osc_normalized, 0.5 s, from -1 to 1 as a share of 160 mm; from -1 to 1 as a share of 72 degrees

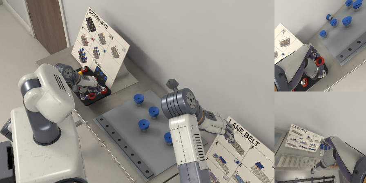R 500 -117 519, 0 0 -100, 100 0 0, 96, tips 15 -12 123, 21 106 124, 4 106 125, -13 107 122, -28 104 102. L 246 577 99, 1 -1 -100, -99 -17 -1, 17, tips 17 -25 106, 17 -68 107, 6 -45 63, -10 -43 56, -22 -41 51. Base. Camera 122 -775 1445, 18 69 -70, 96 -28 -3

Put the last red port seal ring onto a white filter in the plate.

[0.000, 0.000, 0.000, 0.000, 0.000, 0.000, -1.00, 0.000, 0.000, 0.000, 0.000, 0.000, 0.000, 0.000, 0.000, 0.000, 0.000, 0.000, 0.000, 0.000, 0.000, 0.000, -0.091, 0.182, -0.161, 0.000, 0.003, 0.087, 0.96, 0.000, 0.000, 0.000, 0.000, 0.000, 0.000, 0.000, 0.000, 0.000, 0.000, 0.000, 0.000, 0.000, 0.000, 0.000, 0.000, 0.000, 0.000]
